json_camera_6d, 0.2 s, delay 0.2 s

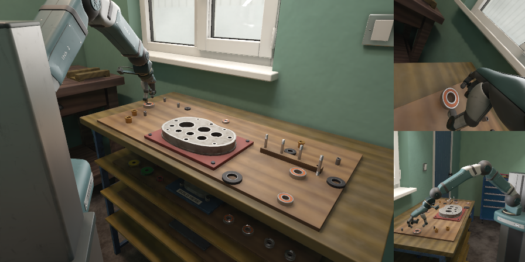R -213 -140 1134, -1 91 41, 20 -40 89, 38, tips 15 11 113, 15 83 114, 6 44 74. Base. Camera 385, 1 -91 -41
{"arm": {"position": [-0.213, -0.140, 1.134], "rotation": [-0.980, -0.091, 0.179, 0.201, -0.401, 0.894], "gripper": 0.038, "thumb": [0.015, 0.011, 0.113], "index": [0.015, 0.083, 0.114], "middle": [0.006, 0.044, 0.074]}, "base": [0.000, 0.000, 0.000]}

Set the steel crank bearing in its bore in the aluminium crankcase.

{"arm": {"position": [-0.217, -0.128, 1.145], "rotation": [-0.981, -0.087, 0.172, 0.192, -0.402, 0.895], "gripper": 0.038, "thumb": [0.015, 0.011, 0.114], "index": [0.014, 0.083, 0.115], "middle": [0.006, 0.044, 0.074]}, "base": [0.000, 0.000, 0.000]}
